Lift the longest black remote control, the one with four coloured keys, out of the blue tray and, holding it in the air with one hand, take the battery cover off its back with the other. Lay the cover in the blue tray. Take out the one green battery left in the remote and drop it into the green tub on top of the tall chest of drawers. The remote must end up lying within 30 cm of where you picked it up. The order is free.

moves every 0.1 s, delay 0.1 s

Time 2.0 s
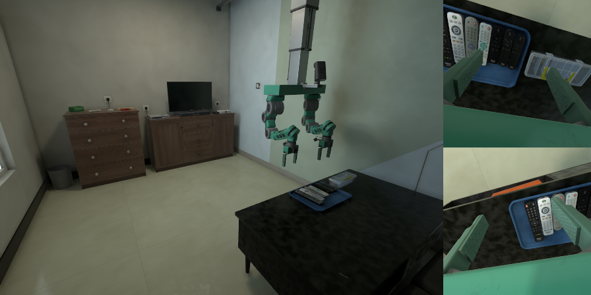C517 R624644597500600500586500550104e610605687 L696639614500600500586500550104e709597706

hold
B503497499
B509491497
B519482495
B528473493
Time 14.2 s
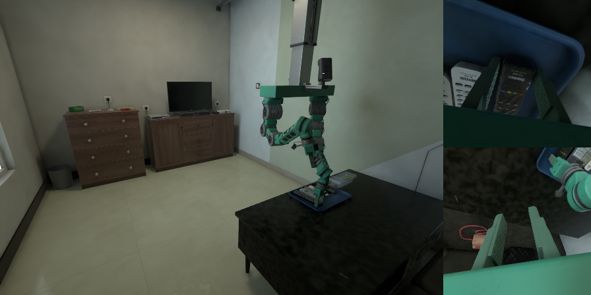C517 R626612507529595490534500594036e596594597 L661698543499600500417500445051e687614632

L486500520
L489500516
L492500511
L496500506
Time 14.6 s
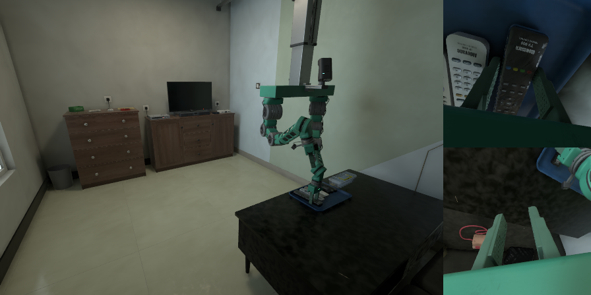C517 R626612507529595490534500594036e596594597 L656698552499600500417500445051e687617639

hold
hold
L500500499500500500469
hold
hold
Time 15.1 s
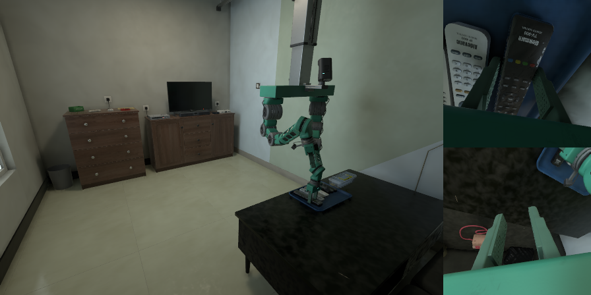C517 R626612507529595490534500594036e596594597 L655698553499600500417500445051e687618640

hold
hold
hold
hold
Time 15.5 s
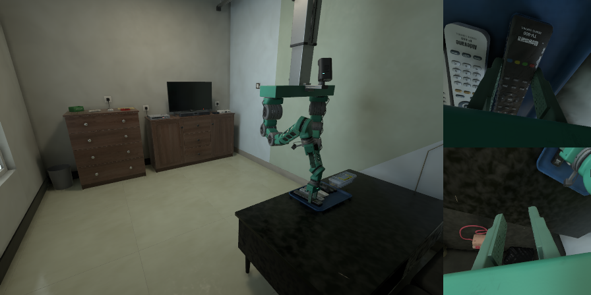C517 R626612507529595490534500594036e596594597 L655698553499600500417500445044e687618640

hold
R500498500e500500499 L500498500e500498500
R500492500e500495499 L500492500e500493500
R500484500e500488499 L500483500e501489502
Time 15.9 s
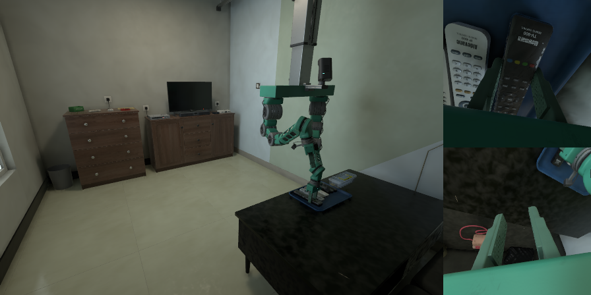C517 R626611507529595490534500594036e596594597 L655698553500600500417500445044e687617640

R500481500e500484499 L500481499e501486502
R500484499e500485500 L500483499e500486501
R500487500e500487500 L500486500e500486500
R500487500e500487500 L500485500e500486501
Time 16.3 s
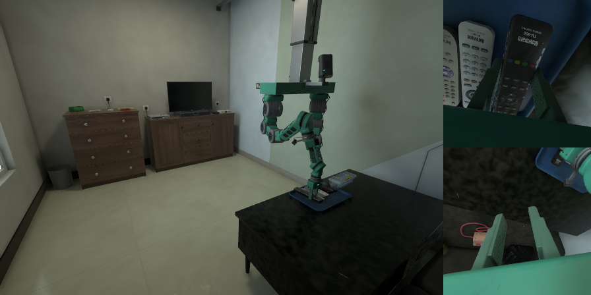C517 R626604507529595490534500594036e596588597 L655690553499600500417500445044e687612641

R500486500e500487500 L500487500e500486501
R500486500e500486500 L500487500e500486500
R500486500e500486501 L500486500e500486501
R500486500e500486501 L500485500e500486501
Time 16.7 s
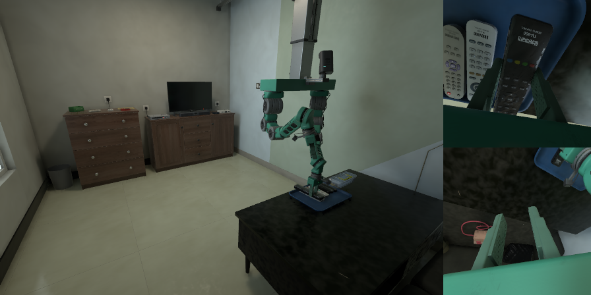C517 R626598507529595490534500594036e596583597 L655685553500600500417500445044e687607641

R500487500e500487500 L500487500e500486500
R500487500e500487500 L500486500e500486500
R500487500e500487500 L500486499e500486500
R500487500e500487501 L500487500e500487500
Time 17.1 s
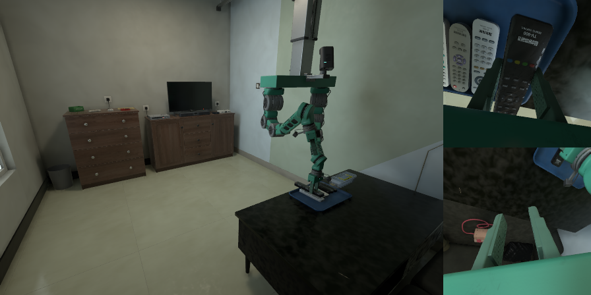C517 R626593507529595490534500594036e596577597 L655679553499600500417500445044e687601641

R500490500e500488501 L500490500e500487500
R500494500e499491502 Le499488499
Re500497501
Re500500501 Le499498500
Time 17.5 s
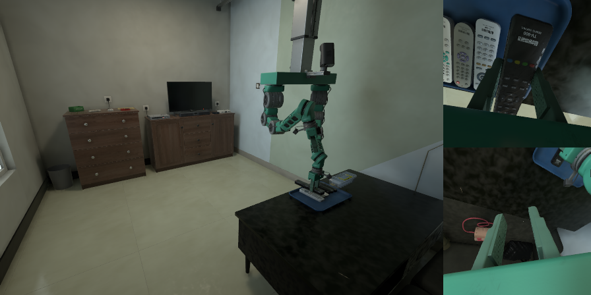C517 R626589507529595490534500594036e596572597 L655676553500600500417500445044e687596640

hold
hold
L505494497499499498500
L512487493498499495500
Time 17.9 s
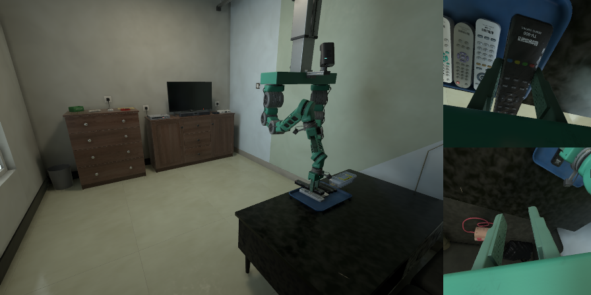C517 R626589507529595490534500594036e596572597 L655676553500600500417500445044e687595640

L522476488496498491500
L530469485494497487500
L535462483492495485500
L537459485492494484500
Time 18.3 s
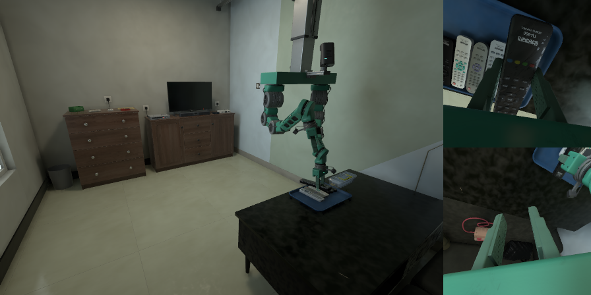C517 R626589507529595490534500594036e596572597 L665665548514599493419507442044e687595641

L538457487492493483500
L538457489492492483500
L536459492492492484500
L536459495492492484500
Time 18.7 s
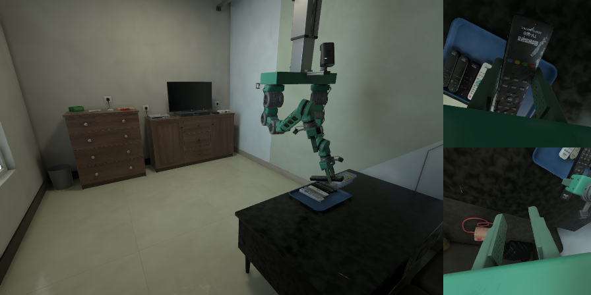C517 R626589507529595490534500594036e596572597 L680648542537592484428517432044e687594642

L535461499492491485500
L533463501492490485500
L532465504492490485500
L530467506492490485500
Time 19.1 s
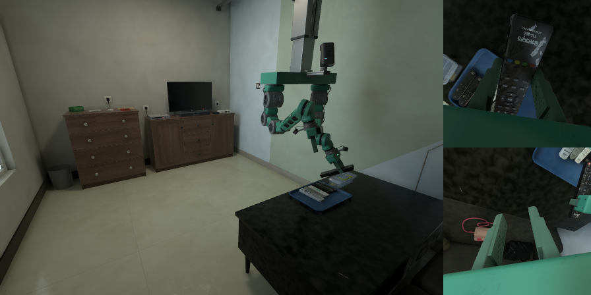C517 R626589507530595490534500594036e596572597 L694632542557579480442522421044e688593643

L529468508492490485500
L527471509492490486500
L526473511492490486500
L525475513492491485500
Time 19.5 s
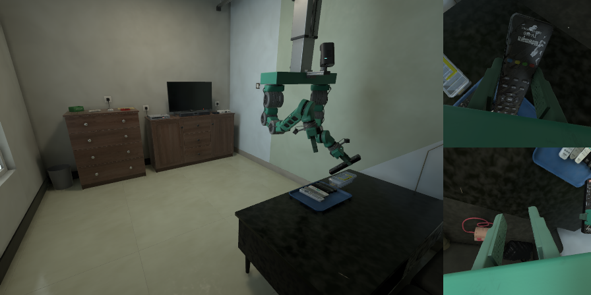C517 R626589507529595490534500594036e596572597 L706620545575564481459522412044e689594645

L523477513492491484500
R501500500 L522480513492491484500
R504499501 L521483514492492484500
R509497503 L520485514492493484500
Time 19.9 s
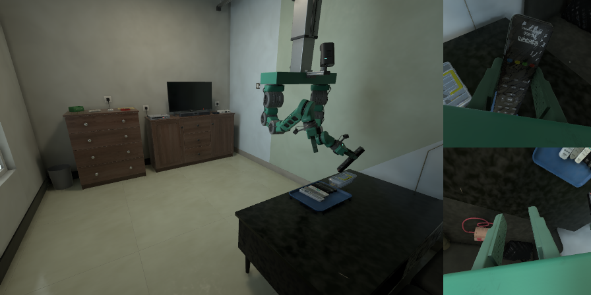C517 R626589507529595490534500594036e596572597 L716611550589543485475518405044e690595648

R516496508 L518487514493494484500
R522494510 L517489513493494483500
R530491513 L517491513493495483500
R536489515 L516493512493496482500
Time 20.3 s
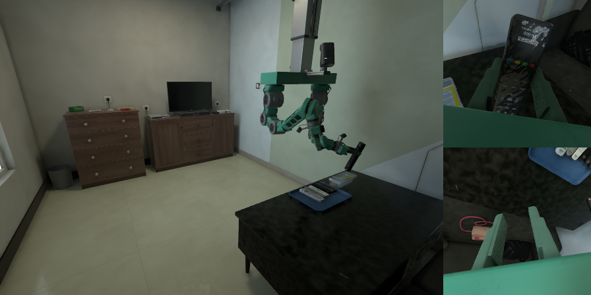C517 R633587510529595490534500594036e597572598 L723606556597520489487512402044e691597652

R541488517 L516495512493497482500
R542488518 L515496511494498482500
R542487518 L514497509495500482500
R542487518 L514498508495501481500
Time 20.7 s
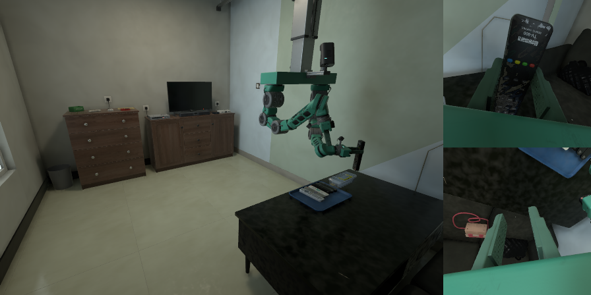C517 R650582517529595490534500594036e601572599 L730603561600494492493505400044e693599655

R542487518 L514499509495501481500
R542488518e514494498 L514500509496501481500
R542489518e515493498 L514500508496502481500
R542489518e516493498 L515501508497502481500
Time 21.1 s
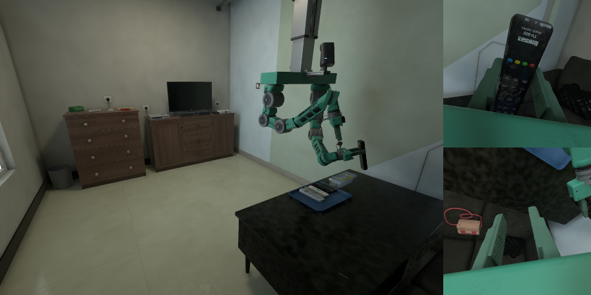C517 R668577524529595490534500594036e607570598 L736603564594467492492500400044e695601658

R542491518 L515500508497502481500
R542492518 L516498508497503481500
R543495518 L516496508497503482500
R544496519 L516495509497502482500
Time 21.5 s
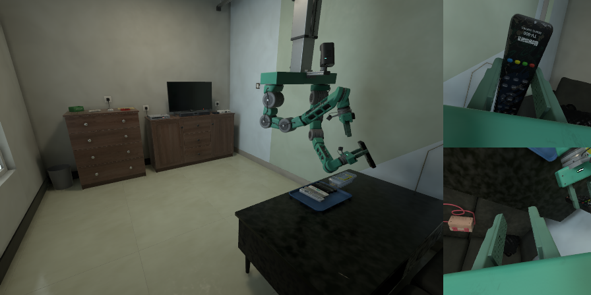C517 R685574532529595490534500594036e614568597 L742603567582443491487498401044e697603660

R543499519 L515492508496501481500
R543500518 L514490507496501481500
R544500518 L512488505496502481500
R544499518 L510486505495502482500
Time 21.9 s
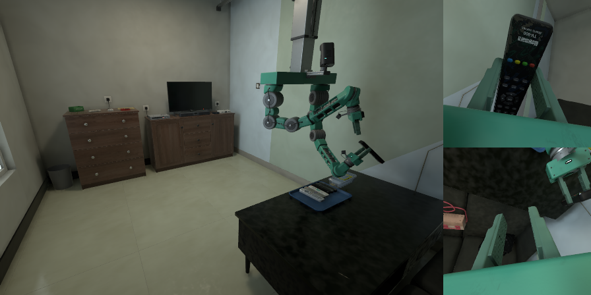C517 R703573539529595490534500594036e624567596 L748600570563423493484496401043e700603658

R543500519e522490502 L507484503495502482500
R542500518e522490503 L504482501495502482500e506498492
R540502518 L500482499495503481500e512496484
R538502517 L498483497496504481500
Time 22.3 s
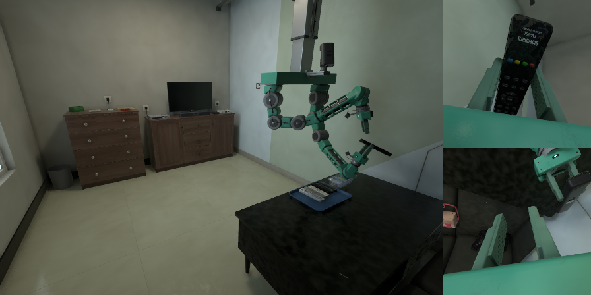C517 R721573547529595490534500594036e634563596 L750593571541409497480493402043e704603653

R535504515 L495483494497504481500
R532507513 L492485492498505482500
R528509512 L491487492499505483500
R525510511 L491488492499505484500
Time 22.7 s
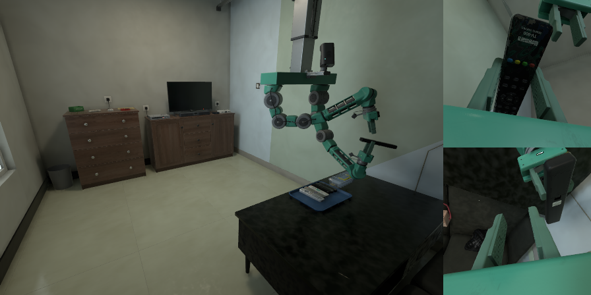C517 R735576552529595490534500594036e642561597 L748587569516401500472496404043e709601646

R524511511 L493492493500504487500
R522511509 L496495494500503492500
R519509508 L497497497500501496500
R515507506
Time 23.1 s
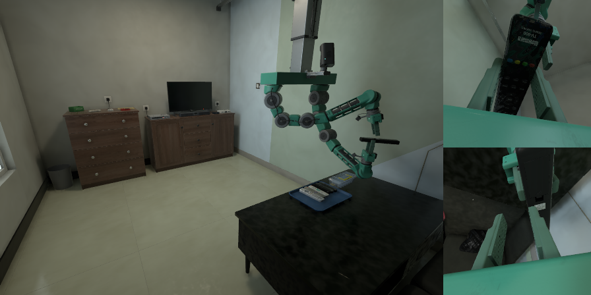C517 R745580557529595490534500594036e648560598 L745584566501400500466500406043e712599642

R510505505
R507503503
R504501501
hold
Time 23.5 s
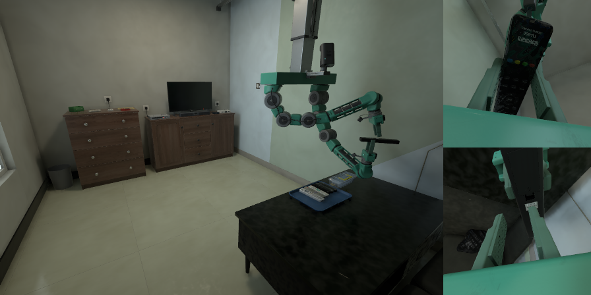C517 R749582558529595490534500594036e650559599 L745583566500400500466500406043e713599641

L500500500
hold
hold
R500502500 Le502492496
R500505500
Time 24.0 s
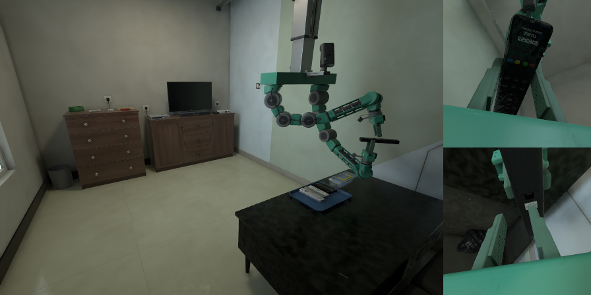C517 R749582558529595489534500594036e651559599 L745584566500400500467500406043e713599641

R500510500
R499513500500500501500
R499511501
R500509501
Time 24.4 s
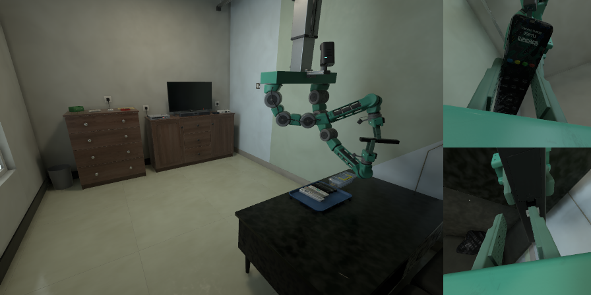C517 R749586558529595490534500594036e650560599 L745584566500400500466500406043e713597640

R500509500
R499508500
R496508501
R494509501
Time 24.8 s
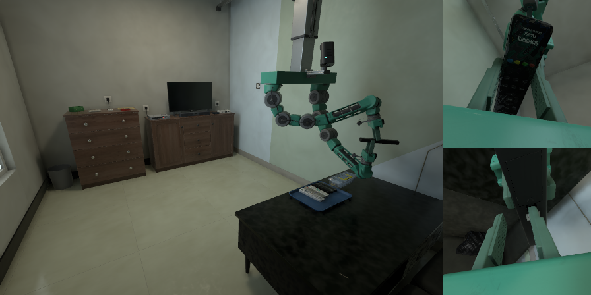C517 R749588559529595490534500594035e649562599 L745584566500400499466501406043e713597640

R492509502
R491510503
R491510503
R492510503
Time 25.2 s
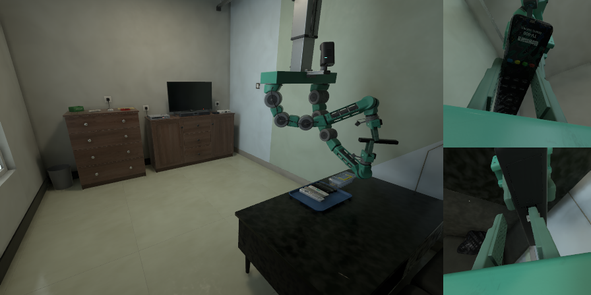C517 R747588559531594489534500594035e647564600 L744585567499400499466501406043e713597640

hold
R495510502501498505500
R495510503502498506500
R495510503502499507500
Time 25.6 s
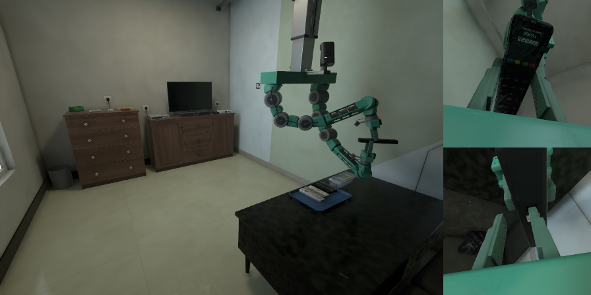C517 R746589559530595489534500594035e646565600 L743585567498400499466501406044e713597641

R494510502502499507500
R494510503502499507500
R494510502502499507500
R495510503502499508500
